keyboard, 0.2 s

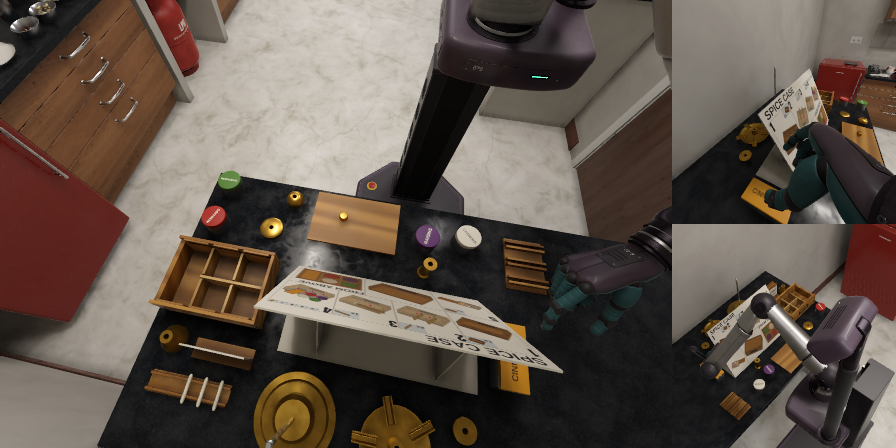R 363 475 66, -11 81 -57, -99 -8 8, 42, tips 15 8 125, 15 86 126, 6 43 74, -10 40 66, -22 39 60. Base. Camera 699, 0 90 45, 100 0 0

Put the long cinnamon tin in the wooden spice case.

> d6 f43 s13 e3
